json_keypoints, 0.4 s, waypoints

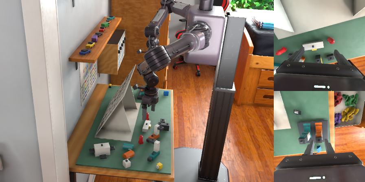R 346 -179 149, 0 0 -100, 6 -100 0, 36. L 286 227 85, 0 0 -100, -27 -96 0, 104. Base. Camera 94 1689 954, 16 -88 -45, -98 -20 4
{"right": {"points": [345.7, -179.5, 269.2, 344.5, -151.4, 149.3, 347.9, -207.2, 149.2]}, "left": {"points": [286.3, 227.0, 205.3, 269.6, 167.0, 85.5, 302.7, 286.3, 85.1]}, "base": [0.0, 0.0, 0.000]}

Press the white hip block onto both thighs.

{"right": {"points": [306.9, -245.8, 279.4, 305.3, -217.7, 159.4, 308.8, -273.6, 159.4]}, "left": {"points": [285.4, 254.3, 189.3, 284.4, 192.5, 69.3, 286.6, 316.3, 69.4]}, "base": [-0.1, 0.1, 0.000]}
